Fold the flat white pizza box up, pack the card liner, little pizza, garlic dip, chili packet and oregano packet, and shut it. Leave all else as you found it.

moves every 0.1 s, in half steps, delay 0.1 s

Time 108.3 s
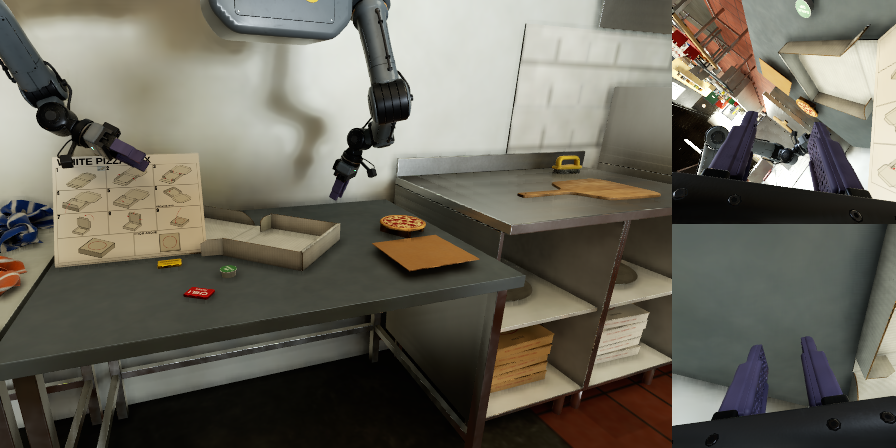C518 R500588596465593514463500407034e532505512 L381545506589546502472549582050e328449463

B505500510
B514499526
B523498542
B527497551
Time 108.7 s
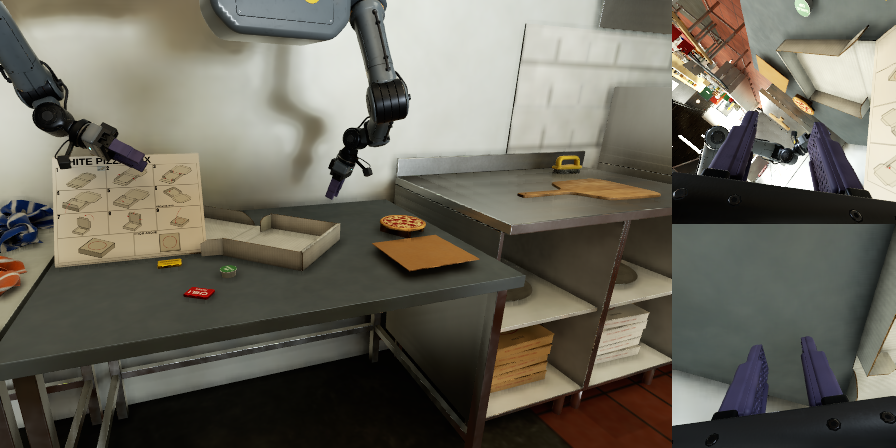C518 R494588601464593512468500405034e531505517 L380545505588546507468549581050e329449460

B526496551
B521496542
B512497525
hold
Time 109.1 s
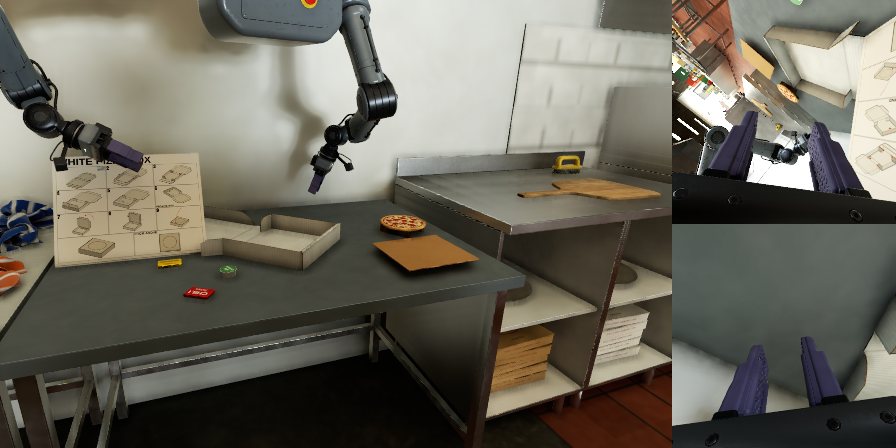C518 R479588616463593507482500402034e527505538 L379545504587546519457549576050e336449452

hold
hold
hold
hold
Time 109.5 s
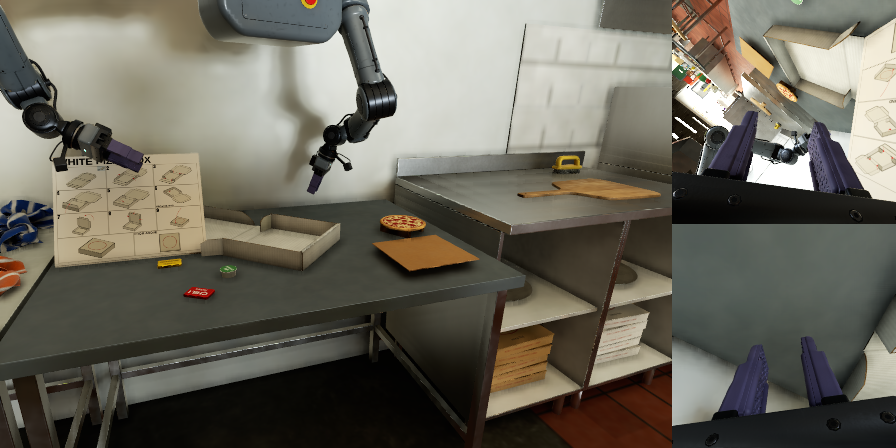C518 R479588615463593507482500402034e526505539 L380545504587546519457549575050e336449451

hold
R455502494500502500500 L470492512496510511500
R409502488500506500500 L439484524488520523500
R385502485500506500500 L423478528488524528500
